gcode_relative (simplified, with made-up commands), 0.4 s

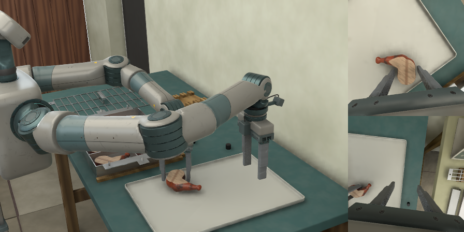R 591 -571 198, 0 0 -100, -20 -98 0, 78. L 515 -241 34, -1 0 -100, -76 65 0, 78. Base. Camera -249 -1512 929, 47 78 -40, 84 -54 -5

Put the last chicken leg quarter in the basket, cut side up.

T2 G91 G1 X-0.4 Y0.4 Z-2.9
